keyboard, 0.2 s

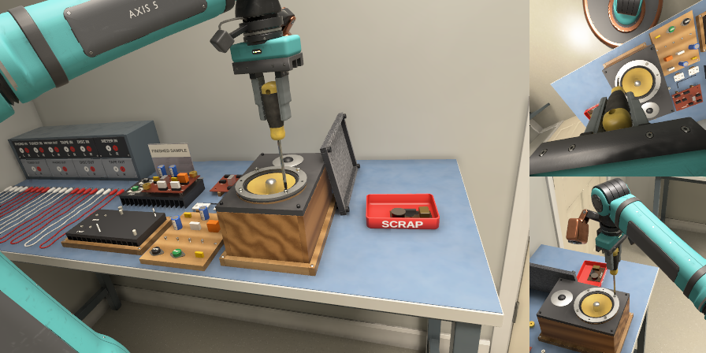R -7 163 615, 1 100 -1, -84 1 54, 33. Camera 476, -6 42 91, 99 15 0

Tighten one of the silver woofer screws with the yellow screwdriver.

> r1 q23 x10
